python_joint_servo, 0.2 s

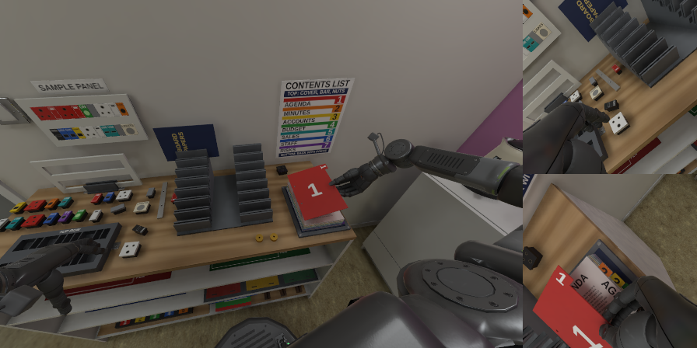R joints 54 96 -72 92 131 -58 76, 375 -461 123, 28 90 -32, 17 -38 -91, 0, tips 16 43 123, 21 55 125, 4 52 124, -12 50 121, -28 52 109. L joints 72 84 -75 137 63 -58 40, 359 267 144, 0 0 -100, -94 34 0, 96, tips 15 12 123, 21 -106 124, 4 -106 125, -13 -107 122, -28 -104 102. Torso joints 331. Base. Camera 75 -36 579, 67 -31 -67, -41 -91 1
right.servo_j([0.942, 1.679, -1.261, 1.600, 2.289, -1.005, 1.325])
right.gripper.move(0.000)
right.move_thumb(0.016, 0.043, 0.123)
right.move_index(0.021, 0.055, 0.125)
right.move_middle(0.004, 0.052, 0.124)
right.move_ring(-0.012, 0.050, 0.121)
right.move_little(-0.028, 0.052, 0.109)
left.servo_j([1.248, 1.463, -1.310, 2.389, 1.096, -1.016, 0.692])
left.gripper.move(0.096)
left.move_thumb(0.015, 0.012, 0.123)
left.move_index(0.021, -0.106, 0.124)
left.move_middle(0.004, -0.106, 0.125)
left.move_ring(-0.013, -0.107, 0.122)
left.move_little(-0.028, -0.104, 0.102)
torso.move(0.331)
base.move(0.000, 0.000, 0.000)

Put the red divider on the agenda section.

right.servo_j([0.940, 1.682, -1.264, 1.604, 2.289, -0.998, 1.324])
right.move_thumb(0.018, 0.076, 0.104)
right.move_index(0.019, 0.034, 0.114)
right.move_middle(0.005, 0.045, 0.120)
right.move_ring(-0.011, 0.047, 0.120)
